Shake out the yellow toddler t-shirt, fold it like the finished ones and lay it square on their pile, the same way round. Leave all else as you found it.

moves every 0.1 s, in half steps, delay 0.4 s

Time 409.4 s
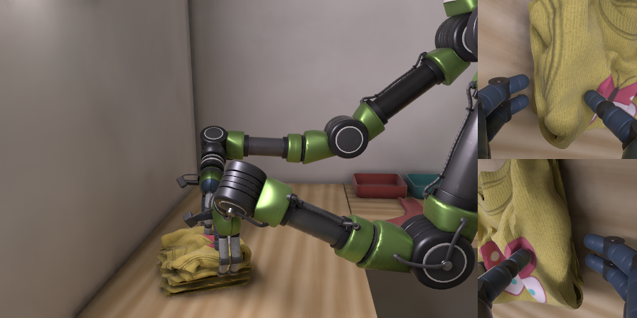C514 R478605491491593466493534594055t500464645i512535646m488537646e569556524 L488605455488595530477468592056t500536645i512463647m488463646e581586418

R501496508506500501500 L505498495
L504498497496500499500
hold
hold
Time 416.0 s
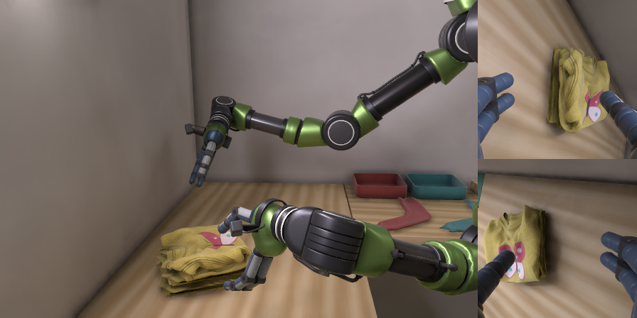C514 R472579521465580451478544587090t500446645i512553646m488553647e571554541 L494591426439562550483429568090t500554646i512447647m488447646e609590417

L497502506500502498500t500492500i500508500m500509500
L492506511499504496500t500488500i500512500m500513500
L486512516499508492500t500488500i500512500
L481516520500512488500t500488500i500512500m500512500
L479518523500514486500t500497500i500502500m500502500
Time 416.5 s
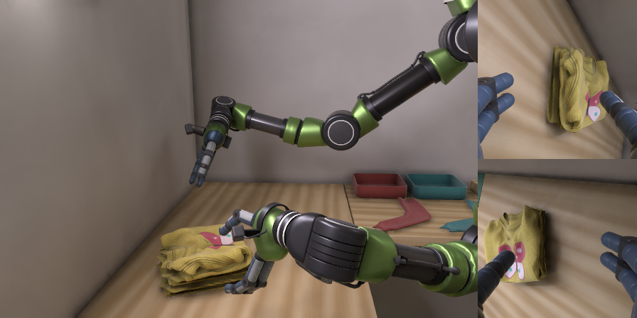C514 R472579521465580451478544587090t500446645i512553646m488553647e571554541 L494591426439561550483428567088t500553646i512448647m488448646e609590417

L478518527500514484500t500492499i500507500m500507500
L478518527500514484500t500497500i500503500m500503500
L478516527500514484500t500495500i500505500m500505500
L480516528500514486500t500497500
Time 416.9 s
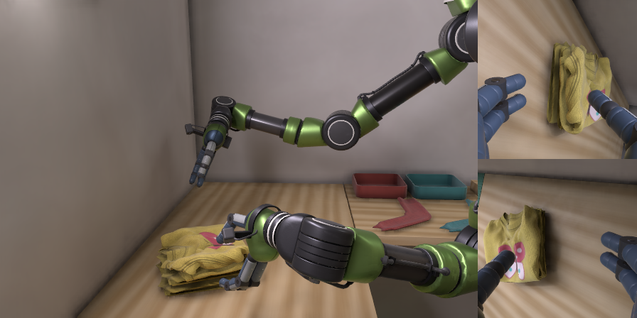C514 R472579521465580451478544587090t500446645i512553646m488553647e571554541 L491593429444564552483429568061t500540646i512461647m488461646e606590416

L482514528500514486500t500485497i500512498m500511498
L482514528498514486500t500499500i500503500m500502500
L484512528498514484500t500493499i500506499m500506499
L484510528500514484500t500506501i500497501m500497501
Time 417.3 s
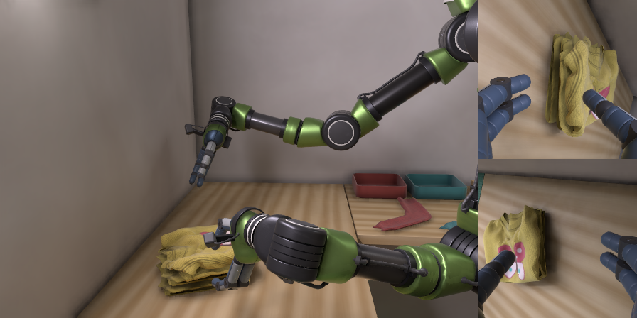C514 R472579521465580451478544587090t500446645i512553646m488553647e571554541 L488597433454568557482430569053t500535645i512465647m488465646e599590414

L486510528500514484500
L486510528500514486500t500505501
L486508528500514486500
L488506529500512488500
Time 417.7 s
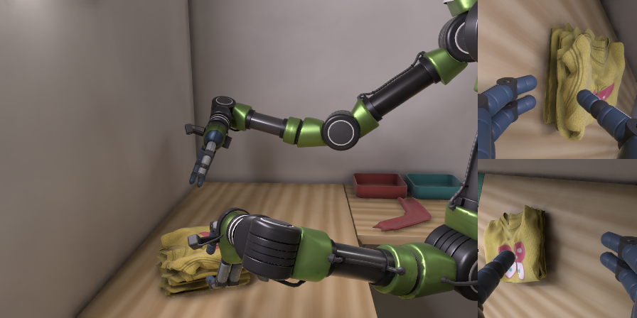C514 R472579521465580451478544587090t500446645i512553646m488553647e571554541 L485599437464572559482432571040t500528645i512471646m488471646e591589412

L488504529499510490500
L492504529
L494504531
L496504530
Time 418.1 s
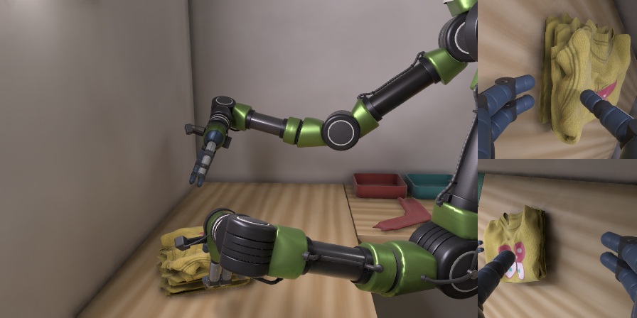C514 R472579521465580451478544587090t500446645i512553646m488553647e571554541 L483601442475574562482434572047t500533645i512469647m488469646e584587412

R504498501 L496502530
L494500529
L494498527500500500500
L494498527
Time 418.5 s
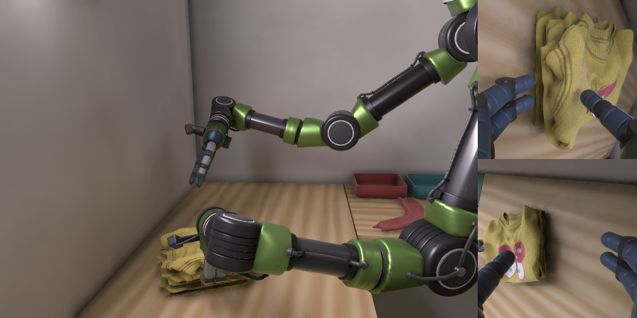C514 R472579521465580451478544587090t500446645i512553646m488553647e571554541 L481602447480576562482435573047t500533646i512469647m488469646e580586412

L497498526498500500500
L497498526
L497498526
L497498526
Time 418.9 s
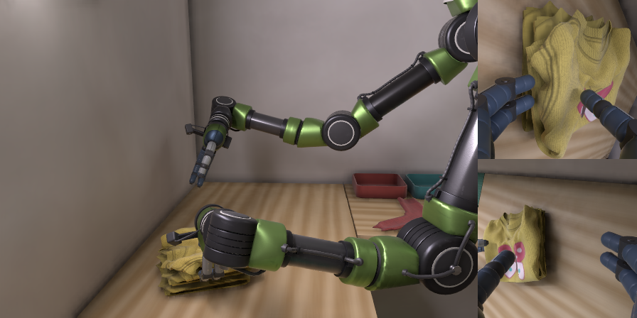C514 R472579521465580451478544587090t500446645i512553646m488553647e571554541 L480602451480576562482435573047t500533646i512469647m488469646e579586413

L497498524
L497498524
L497498524498500500500
L497498520
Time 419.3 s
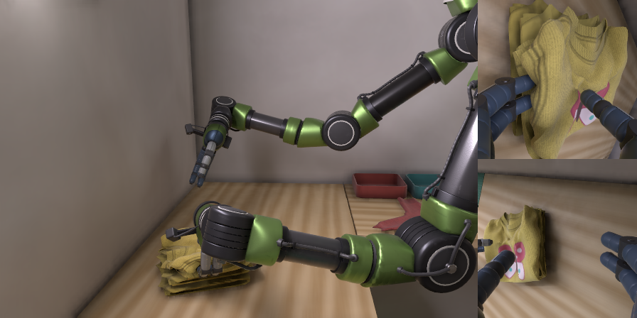C514 R472579521465580451478544587090t500446645i512553646m488553647e571554541 L479602456480576562481435574048t500533646i512468647m488468647e578586414

L498498514
Lm500499500
hold
L502500502
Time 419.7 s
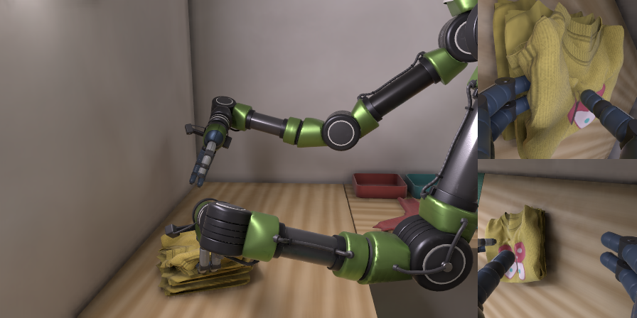C514 R472579521465580451478544587090t500446645i512553646m488553647e571554541 L478602459480577561481436574048t500533646i512468647m488468647e578585415

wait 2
L502498502
hold
L501498504
hold
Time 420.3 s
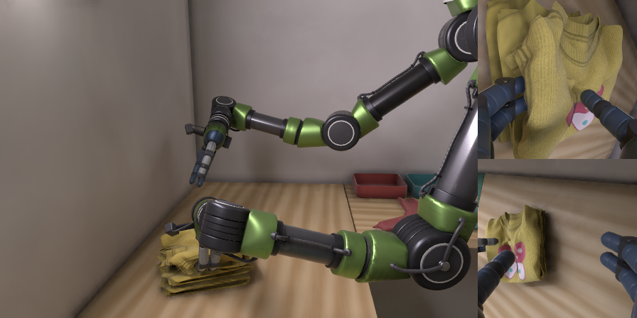C514 R472579521465580451478544587090t500446645i512553646m488553647e571554541 L478602460481577561481436575048t500533646i512468647m488468646e577585415

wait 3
L502498502494500497500m500500501
L501498504486500496500
L501500506476500495500
L501500506471500494500m500501500
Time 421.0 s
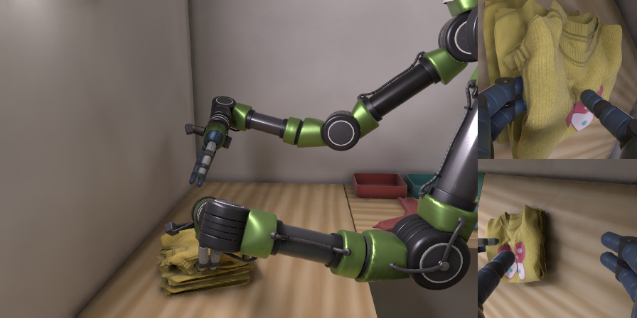C514 R472579521465580451478544587090t500446645i512553646m488553647e571554541 L478602461480577561481436575048t500533646i512468647m488468646e577585416

L501502508465500491500
L499502508463500491500
L499502508463500491500
L499502506463500491500m500499500
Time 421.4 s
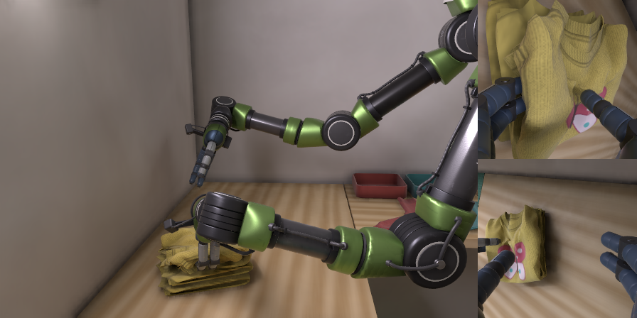C514 R472579521465580451478544587090t500446645i512553646m488553647e571554541 L478603461482582555480442579048t500533646i512468647m488468647e576585416

L501504506463500491500
L501504506465500491500
L501504506467500492500
L501504504471500494500
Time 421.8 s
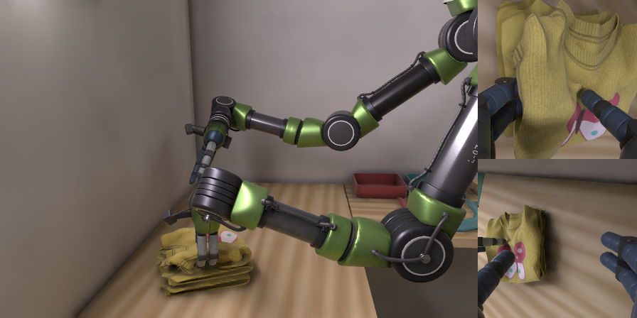C514 R472579521465580451478544587090t500446645i512553646m488553647e571554541 L477604462487592538478460589047t500533646i512468647m488469647e572583419

L500502502474500495500
L502502502480498495500
hold
L502498500492500499500
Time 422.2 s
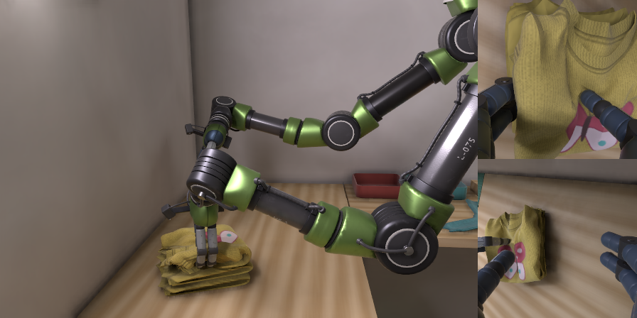C514 R472579521465580451478544587090t500446645i512553646m488553647e571554541 L477605462491598520476479595048t500533646i512468647m488468647e568581422

L502498500
hold
L502498500500500500500
hold
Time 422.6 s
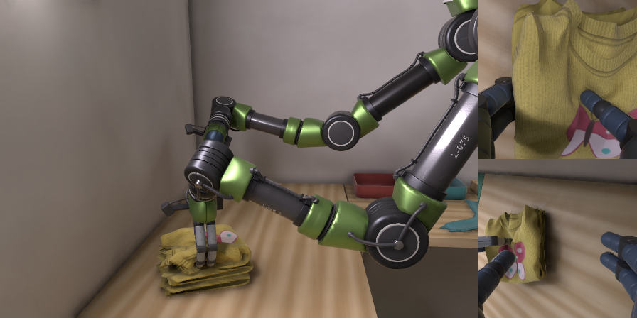C514 R472579521465580451478544587090t500446645i512553646m488553647e571554541 L477605462494599510475489596048t500533646i512468647m488468647e566580424

hold
hold
L502500498
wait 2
Li500479500m500480500
Li500478500m500478500
Li500479500m500479500
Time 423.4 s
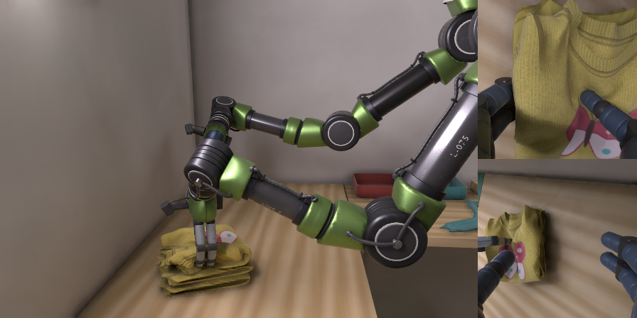C514 R472579521465580451478544587090t500446645i512553646m488553647e571554541 L477605462494599509476490596048t500533646i512468647m488468647e565580425

Li500486500m500486500
Li500490500m500490500
Li500491500m500491500
Li500492500m500491500
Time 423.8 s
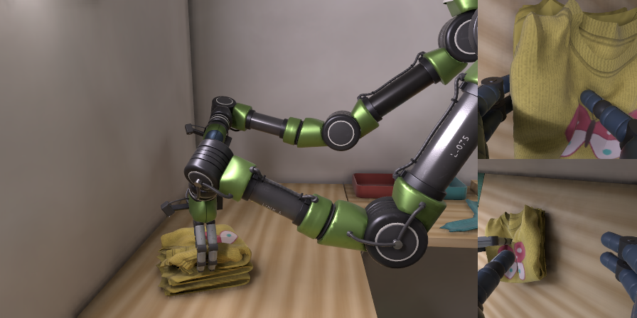C514 R472579521465580451478544587090t500446645i512553646m488553647e571554541 L477605462494599509475490596065t500533646i512452647m488451648e566580425

Li500492500m500492499
Li500493499m500493499
Li500495499m500495499
hold
